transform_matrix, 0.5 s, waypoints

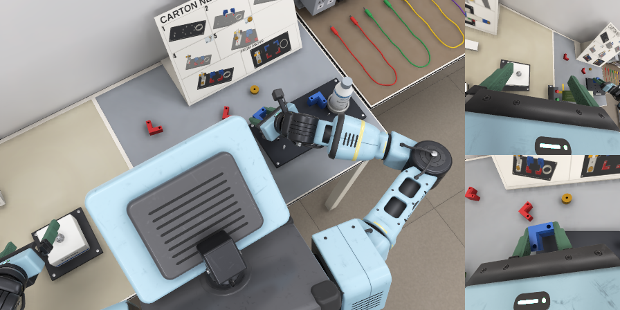R 566 -265 75, 66 26 -70, 36 -93 0, 40. L 377 360 288, 73 -25 -64, -1 -93 36, 110. Base. Camera 2 38 1331, 35 -14 -93, -36 -93 0
right matrix: 0.656 0.360 0.663 0.566 0.252 -0.933 0.257 -0.265 0.711 -0.002 -0.703 0.075; gripper: 0.040
left matrix: 0.688 -0.009 0.726 0.377 0.253 -0.934 -0.251 0.360 0.680 0.356 -0.640 0.288; gripper: 0.110
base: 0.000 0.000 0.000

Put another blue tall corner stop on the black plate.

right matrix: 0.690 0.179 0.702 0.562 0.123 -0.984 0.130 -0.373 0.713 -0.003 -0.701 0.065; gripper: 0.030
left matrix: 0.688 -0.008 0.726 0.377 0.253 -0.934 -0.251 0.360 0.680 0.356 -0.641 0.288
